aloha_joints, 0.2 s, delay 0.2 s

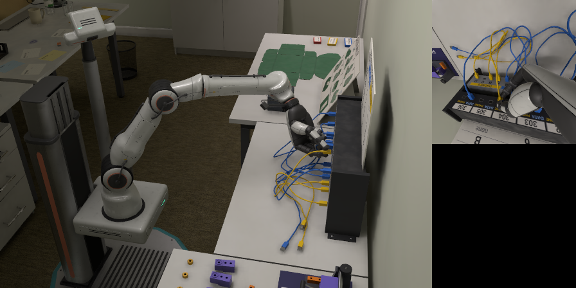R joints -24 28 68 -71 75 -122, 809 79 190, 77 -63 -3, 1 5 -100, 0, tips 22 53 176, 23 82 178, 9 63 92, -14 59 82, -31 58 75. Torso joints 237. Base. Camera 818 -1356 1144, -22 81 -55, 97 24 -3
[-0.418, 0.494, 1.180, -1.237, 1.315, -2.123, 0.00, 0.022, 0.053, 0.176, 0.023, 0.082, 0.178, 0.009, 0.063, 0.092, -0.014, 0.059, 0.082, -0.031, 0.058, 0.075, 0.237, 0.000, 0.000, 0.000]

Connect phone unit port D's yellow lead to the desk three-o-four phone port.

[-0.416, 0.506, 1.161, -1.238, 1.325, -2.125, 0.06, 0.021, 0.045, 0.177, 0.021, 0.089, 0.178, 0.009, 0.061, 0.107, -0.014, 0.059, 0.091, -0.030, 0.055, 0.085, 0.237, 0.000, 0.000, 0.000]
